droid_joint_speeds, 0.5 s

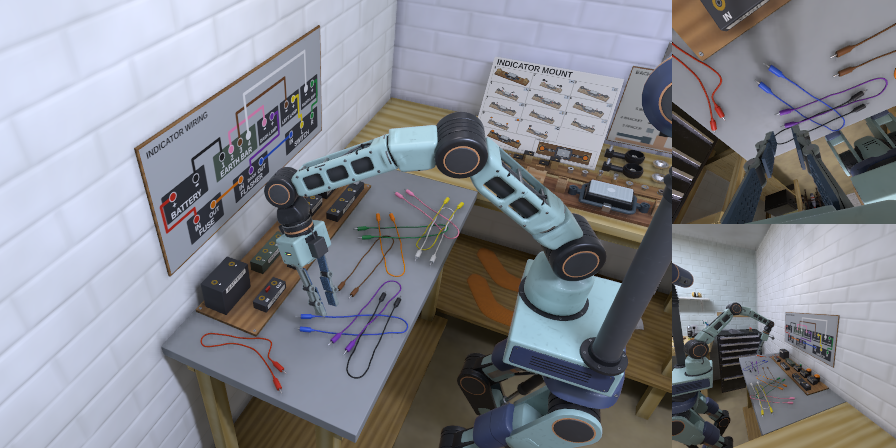R joints -25 42 -10 75 19 83 27, 491 223 119, -36 12 -93, -29 -96 -1, 28. Torso joints 336. Base. Camera 147 967 1009, 31 -71 -63, -92 -40 0

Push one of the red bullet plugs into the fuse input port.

[-0.03, 0.74, 0.09, -1.14, 0.13, 0.40, 0.38, 0.79, 0.000, 0.000, 0.000, 0.000]
